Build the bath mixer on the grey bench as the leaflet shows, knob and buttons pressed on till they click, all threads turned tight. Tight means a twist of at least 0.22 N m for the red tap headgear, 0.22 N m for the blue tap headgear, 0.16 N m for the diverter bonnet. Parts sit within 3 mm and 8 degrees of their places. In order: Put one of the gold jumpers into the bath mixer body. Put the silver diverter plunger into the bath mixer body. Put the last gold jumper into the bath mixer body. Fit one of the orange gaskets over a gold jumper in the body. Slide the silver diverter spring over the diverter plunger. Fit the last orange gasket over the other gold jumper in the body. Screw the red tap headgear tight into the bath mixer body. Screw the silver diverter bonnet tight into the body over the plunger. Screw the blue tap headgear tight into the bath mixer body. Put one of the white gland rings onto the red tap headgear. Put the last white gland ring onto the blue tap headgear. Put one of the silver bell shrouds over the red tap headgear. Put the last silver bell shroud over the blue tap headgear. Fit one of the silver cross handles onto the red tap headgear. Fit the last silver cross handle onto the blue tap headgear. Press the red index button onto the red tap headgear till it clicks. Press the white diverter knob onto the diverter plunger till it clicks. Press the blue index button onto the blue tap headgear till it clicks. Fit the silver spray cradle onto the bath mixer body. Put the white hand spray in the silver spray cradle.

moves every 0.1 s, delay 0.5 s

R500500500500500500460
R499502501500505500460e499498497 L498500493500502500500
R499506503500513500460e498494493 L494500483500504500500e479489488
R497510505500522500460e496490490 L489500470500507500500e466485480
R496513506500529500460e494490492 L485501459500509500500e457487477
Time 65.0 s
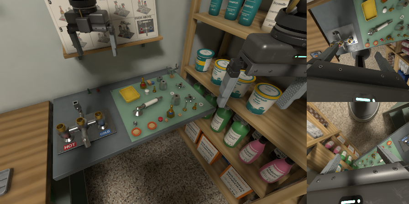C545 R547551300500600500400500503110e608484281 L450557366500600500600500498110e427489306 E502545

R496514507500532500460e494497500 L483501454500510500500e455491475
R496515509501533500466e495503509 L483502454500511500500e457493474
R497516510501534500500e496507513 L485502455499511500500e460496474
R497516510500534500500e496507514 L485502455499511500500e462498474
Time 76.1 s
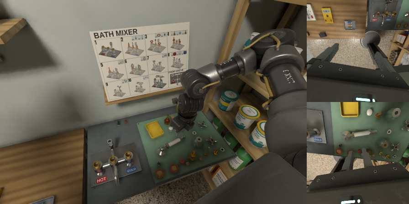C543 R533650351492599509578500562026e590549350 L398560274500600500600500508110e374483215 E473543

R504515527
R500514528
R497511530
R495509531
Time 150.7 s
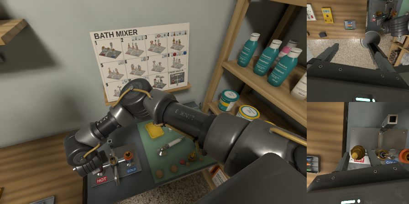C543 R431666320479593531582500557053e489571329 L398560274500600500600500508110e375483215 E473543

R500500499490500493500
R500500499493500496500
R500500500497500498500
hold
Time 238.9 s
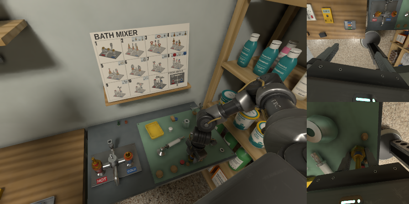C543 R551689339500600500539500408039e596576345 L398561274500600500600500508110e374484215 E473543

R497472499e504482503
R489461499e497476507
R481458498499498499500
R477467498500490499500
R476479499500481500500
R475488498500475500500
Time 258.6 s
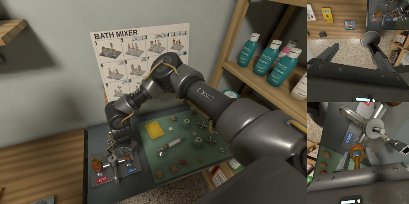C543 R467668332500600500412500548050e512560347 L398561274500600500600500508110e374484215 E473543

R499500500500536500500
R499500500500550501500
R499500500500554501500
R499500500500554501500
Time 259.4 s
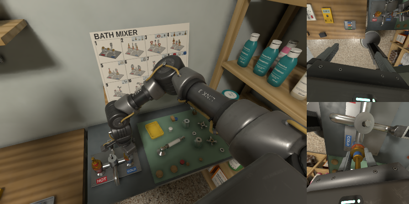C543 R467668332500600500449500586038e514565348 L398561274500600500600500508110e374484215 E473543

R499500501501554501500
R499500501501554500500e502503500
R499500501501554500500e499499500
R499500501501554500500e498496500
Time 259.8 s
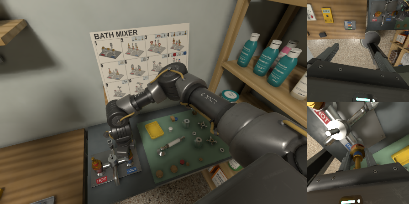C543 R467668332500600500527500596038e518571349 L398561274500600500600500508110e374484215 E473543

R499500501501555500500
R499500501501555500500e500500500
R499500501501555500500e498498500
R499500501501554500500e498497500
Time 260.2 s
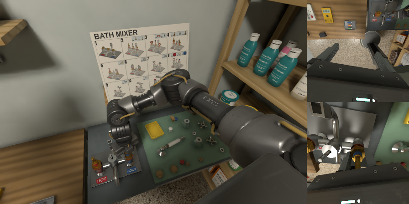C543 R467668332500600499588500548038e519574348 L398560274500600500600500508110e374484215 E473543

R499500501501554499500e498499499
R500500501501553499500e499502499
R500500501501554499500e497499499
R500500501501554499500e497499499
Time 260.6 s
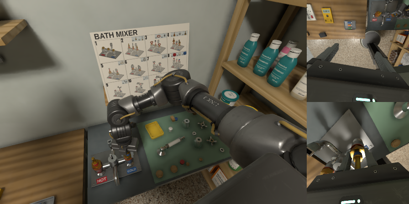C543 R467668332500600499595500469038e519574348 L398560274500600500600500508110e374484215 E473543

R500500501500554499500e496498499
R500500501500554499500
R500500501500554499500e497500499
R500500500500554499500e499498500
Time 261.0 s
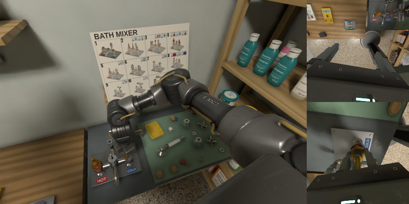C543 R467668332499600499544500410038e519574349 L398560274500600500600500508110e374484215 E473543

R500500500500554499500
R500500500500541500500
R500500500500519500500
hold
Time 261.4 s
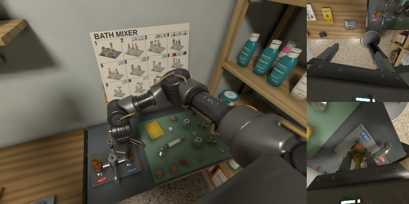C543 R467668332500600500456500410038e519574348 L398560274500600500600500508110e374484215 E473543

hold
R499500500500500500512
hold
hold
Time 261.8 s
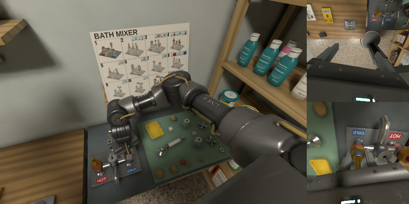C543 R467668332500600500415500448038e520577348 L398560274500600500600500508110e374484215 E473543

R500500500
hold
R501499500500486499500
R500499500500464499500e496489501
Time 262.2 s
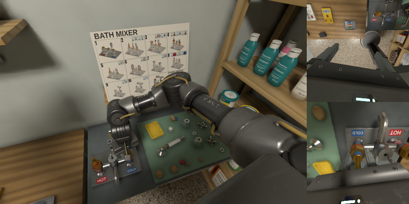C543 R467668332500600500414500448044e520577348 L398560274500600500600500508110e374484215 E473543

R500500500500450500500
R500500500500446500500
R500500500500446500500e495486501
R500500500500446500500
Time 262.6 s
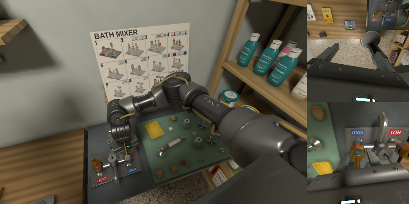C543 R467668332500600500423500436050e520576348 L398560274500600500600500508110e374484215 E473543

R500500500500446500500
R501499499500446499500e492486499
R500499500500445499500
R500500500500446500500
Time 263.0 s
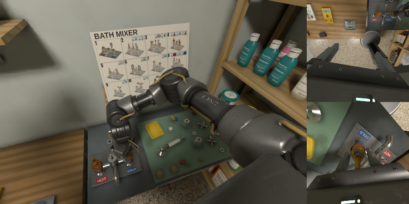C543 R467669332500600500492500400050e518571348 L398561274500600500600500508110e374484215 E473543

R500500500500446500500e491485498
R501500500500446500500
R500499500500446500500e496494499
R500499500500446500500
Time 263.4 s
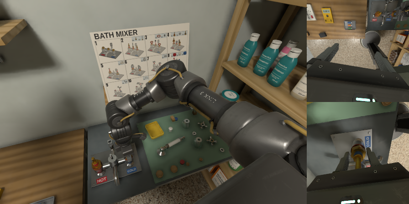C543 R467669332500600500559500419050e514565348 L398561274500600500600500508110e374484215 E473543

R500500500500446500500e500501500
R500500500500447500500e503504501
R501501500500447499500e501502500
R500500500500446499500e498500499
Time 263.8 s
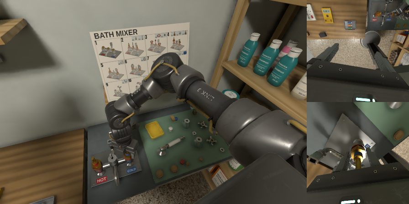C543 R467668332500600500599500487050e512560347 L398560274500600500600500508110e375484215 E473543

R500499500500445500500e499499500
R500499500500446500500e502502501
R500500500500446500500
R500500500499446500500e500500500
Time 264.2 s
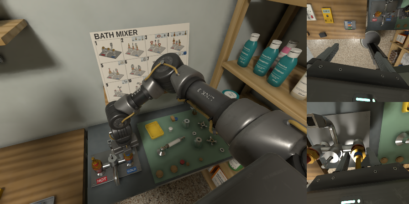C543 R467669332500600500572500569050e512560347 L398561274500600500600500508110e374484215 E473543

R500500500500445500500e500500500
R501500500500446500500e500502500
R500500500500446500500
R500500500500447500500e499501500
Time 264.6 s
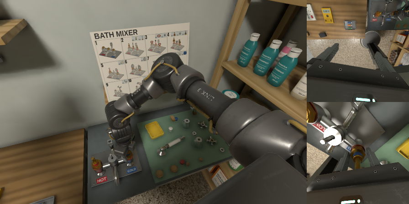C543 R467668332500600500500500600050e512560347 L398560274500600500600500508110e374484215 E473543

R500500500500460500500
R501500500500482500500
R500499500
R500500499500500500478
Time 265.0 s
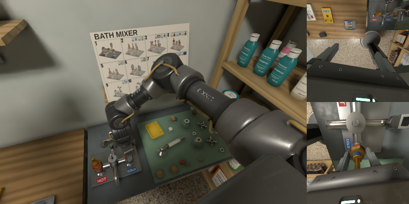C543 R467669332500600500435500576050e511560347 L398561274500600500600500508110e374484215 E473543

hold
R500500500
hold
hold
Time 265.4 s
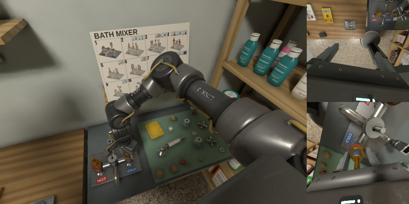C543 R467668332500600500412500548050e512559347 L398560274500600500600500508110e374484215 E473543

hold
hold
R499500501500514500500
R499500501500536500500
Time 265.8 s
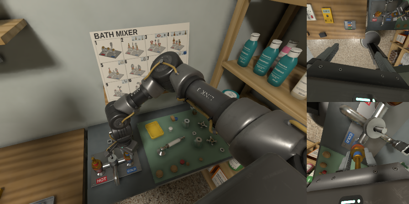C543 R467668332500600500412500548039e511559347 L398560274500600500600500508110e374484215 E473543

R499500501500550500500
R499500501500554500500
R499500501500555500500
R499500501501555500500
R499500501501555500500
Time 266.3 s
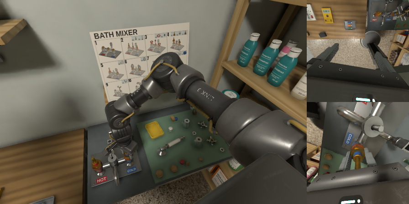C543 R467668332500600500426500567039e512561348 L398560274500600500600500508110e374484215 E473543

R499500501501555500500
R499500501501555500500
R499500501501554500500
R499500501501554500500e502505499
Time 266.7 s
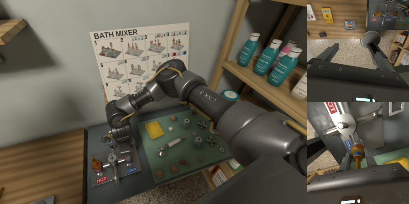C543 R467668332500600500507500600039e516567348 L398560274500600500600500508110e374484215 E473543

R499500501501556500500e498500499
R499500501501555500500e501501500
R499500501501554500500e499500500
R499500501501554500500e498501499
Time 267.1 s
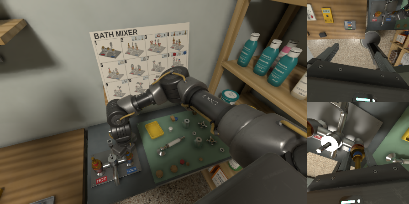C543 R467668332500600499577500564039e519573348 L398560274500600500600500508110e374484215 E473543

R499500501501554500500e499498500
R499500501501555500500e497500499
R499500501501555500500e498497500
R499500501501556500500
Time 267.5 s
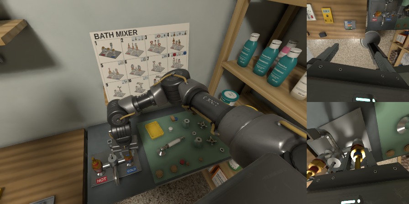C543 R467669332500600499599500489039e519574348 L398560274500600500600500508110e374484215 E473543

R499500501501555500500e498500499
R499500501500555500500e498500499
R499500501500554500500e498497500
R499500501500555500500
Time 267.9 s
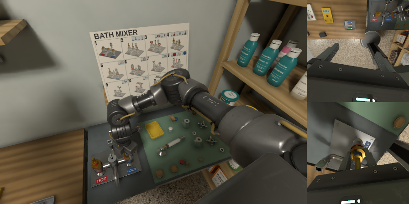C543 R467669332500600500561500421039e519574349 L398560274500600500600500508110e374484215 E473543

R499500501500555500500e500501500
R499500501500555500500e499498500
R499500501500555500500
R499500501500540500500
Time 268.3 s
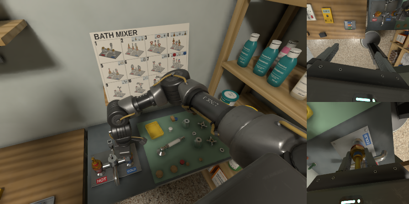C543 R467669332500600500495500400039e519574348 L398561274500600500600500508110e374484216 E473543

R499500501500519500500
hold
hold
R500500500
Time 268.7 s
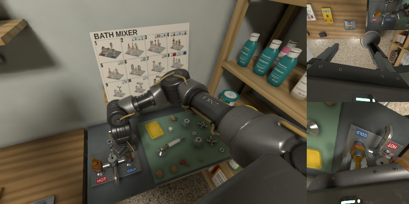C543 R467669332500600500424500435039e519575348 L398560274500600500600500508110e374484216 E473543

hold
hold
hold
hold
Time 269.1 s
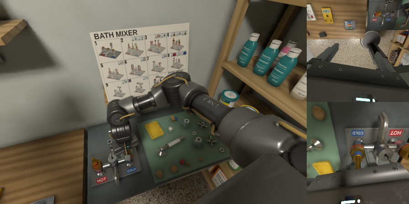C543 R467669332500600500414500448039e520577348 L398560274500600500600500508110e374484216 E473543

hold
hold
hold
R500500500500500500512
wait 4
R500500500500484500500
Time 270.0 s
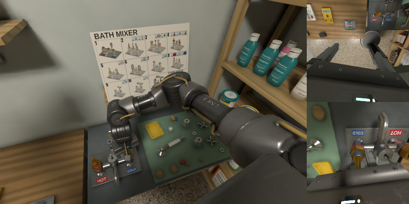C543 R467669332500600500415500448039e520576348 L398560274500600500600500508110e374484215 E473543

R500500500500463500500
R500500500500451500500
R499499500500448500500e494486501
R500500500500448500500
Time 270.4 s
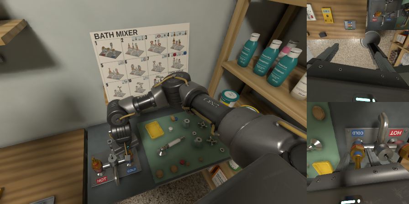C543 R467669332500600500415500448051e520576348 L398560274500600500600500508110e374484215 E473543

R500499500500447500500
R500500500500448500500e493486500
R500500500500447500500
R500500500500447500500
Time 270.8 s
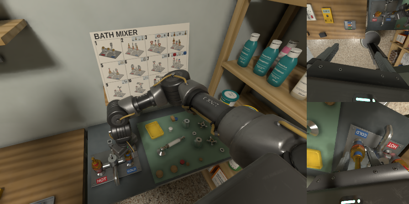C543 R467669332500600500463500407051e518573348 L398560274500600500600500508110e374484215 E473543

R500499500500447500500
R500499500500447500500e491485498
R500500500500447500500
R500500501500448500500e494491498
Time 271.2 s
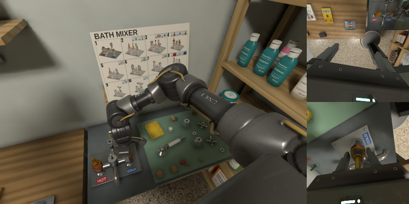C543 R467669332500600500540500408051e516567348 L398560274500600500600500508110e374484215 E473543

R500500500500448500500e497497499
R501500500501448500500e500502500
R501500500500449500500
R500499500500463500500
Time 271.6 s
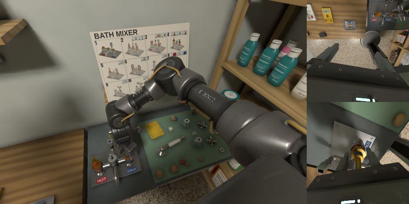C543 R467669332500600500589500455051e512561348 L398560274500600500600500508110e374484215 E473543

R500499500500484500500
hold
R500500500500500500478
hold
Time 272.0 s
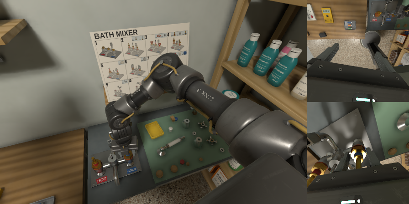C543 R467669332500600500592500539051e512560347 L398560274500600500600500508110e374484215 E473543

hold
hold
R500500499500501500500
R500500499500516500500
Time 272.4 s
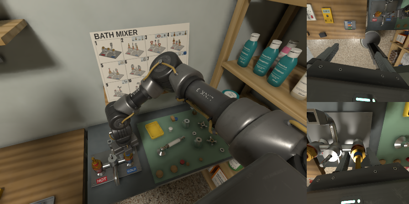C543 R467669332500600500585500552051e511559347 L398561274500600500600500508110e374484215 E473543

R500500499500538500500
R500500499500551500500
R499500499500554500500
R499500499500554501500
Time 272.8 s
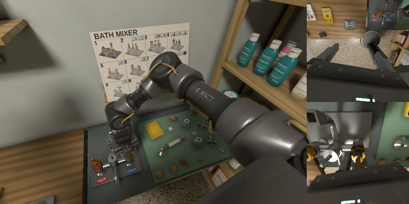C543 R467669332500600500586500552039e511559347 L398560274500600500600500508110e374484215 E473543

R499500499500554501500e507513501
R499500499500555501500
R498500499500555501500
R498500499501555501500
